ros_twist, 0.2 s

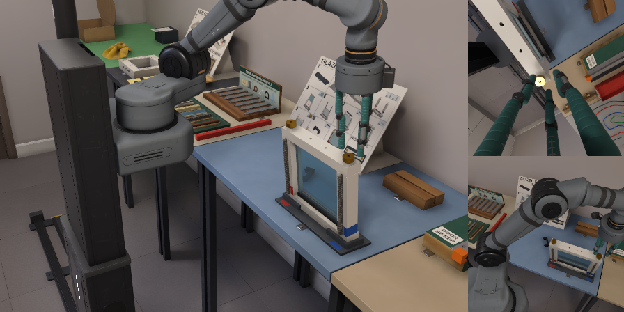R 444 -308 284, 8 -1 -100, 98 19 8, 44. Base. Camera -296 -1056 769, 44 77 -45, 87 -49 1

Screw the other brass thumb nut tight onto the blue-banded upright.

twist: {linear: {x: -0.013, y: 0.000, z: -0.003}, angular: {x: -0.18, y: -0.03, z: 1.83}}
gripper: {position: 0.044}
cmd_vel: {linear: {x: 0.000, y: 0.000}, angular: {z: 0.00}}
